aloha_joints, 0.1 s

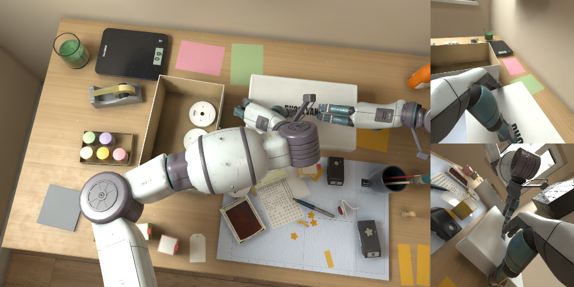R joints 107 49 -70 89 121 -52 -77, 837 -126 93, 32 34 -88, -11 94 32, 106, tips 22 -6 153, 30 121 154, 6 120 154. L joints 113 32 -78 105 41 -108 159, 837 85 92, 52 -25 -82, -14 -97 21, 119, tips 22 11 153, 30 -128 154, 6 -128 155. Torso joints 274. Camera 479 194 1026, 24 3 -97, 12 -99 0
[1.967, 0.555, -1.365, 1.837, 0.718, -1.876, 2.780, 1.00, 0.022, 0.011, 0.153, 0.030, -0.128, 0.154, 0.006, -0.128, 0.155, 1.876, 0.851, -1.230, 1.550, 2.120, -0.907, -1.349, 0.89, 0.022, -0.006, 0.153, 0.030, 0.121, 0.154, 0.006, 0.120, 0.154, 0.274]

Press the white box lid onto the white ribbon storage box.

[2.021, 0.564, -1.325, 1.851, 0.771, -1.918, 2.742, 0.98, 0.022, 0.011, 0.152, 0.030, -0.126, 0.155, 0.006, -0.126, 0.154, 1.941, 0.856, -1.226, 1.583, 2.107, -0.924, -1.260, 0.77, 0.022, 0.000, 0.155, 0.030, 0.121, 0.154, 0.006, 0.120, 0.154, 0.275]
